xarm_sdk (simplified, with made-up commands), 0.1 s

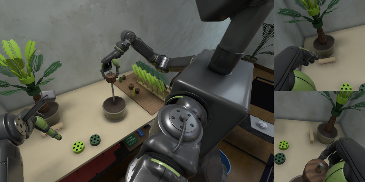R 467 10 323, -27 23 -93, 68 74 -2, 32, tips 15 12 124, 15 74 125, 7 45 63, -10 43 56, -22 42 51. L 393 371 332, 1 -35 -94, -100 0 -1, 96, tips 15 12 123, 21 -106 124, 4 -106 125, -13 -107 122, -28 -104 102. Base. Camera 28 416 745, 40 -64 -66, -80 -60 9
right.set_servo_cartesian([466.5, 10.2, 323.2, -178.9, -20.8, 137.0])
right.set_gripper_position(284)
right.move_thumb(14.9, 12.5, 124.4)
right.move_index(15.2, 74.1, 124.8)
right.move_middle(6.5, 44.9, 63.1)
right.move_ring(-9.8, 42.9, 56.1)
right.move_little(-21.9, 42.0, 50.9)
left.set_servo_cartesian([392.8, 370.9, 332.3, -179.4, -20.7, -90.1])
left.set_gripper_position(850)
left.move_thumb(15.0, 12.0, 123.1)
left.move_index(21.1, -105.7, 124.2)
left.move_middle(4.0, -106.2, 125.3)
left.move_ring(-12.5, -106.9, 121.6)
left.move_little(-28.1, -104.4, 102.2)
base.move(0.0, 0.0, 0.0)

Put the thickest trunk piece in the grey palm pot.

right.set_servo_cartesian([466.9, 12.0, 291.0, -179.5, -22.9, 136.8])
right.set_gripper_position(148)
right.move_thumb(15.8, 25.5, 123.1)
right.move_index(15.5, 69.6, 124.0)
right.move_middle(6.5, 45.0, 63.2)
right.move_ring(-10.0, 42.3, 55.9)
right.move_little(-21.3, 41.5, 50.8)
left.set_servo_cartesian([392.7, 371.2, 332.3, -179.4, -20.7, -90.1])
